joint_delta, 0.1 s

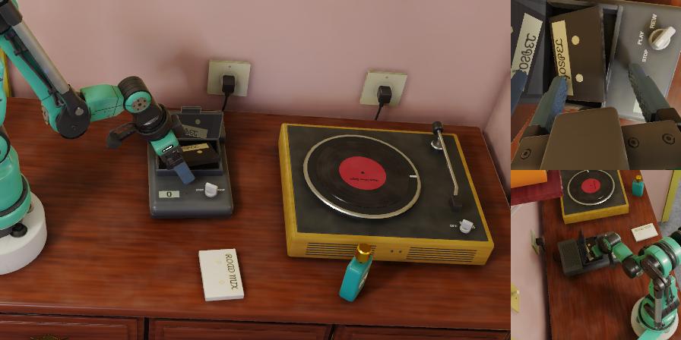R joints 10 11 156 3 64 2, 292 -43 813, 44 -3 -90, -20 -98 -6, 64. Camera -224 -772 1658, 50 53 -69, 79 -60 11

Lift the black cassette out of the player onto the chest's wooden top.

R519499505507502478499
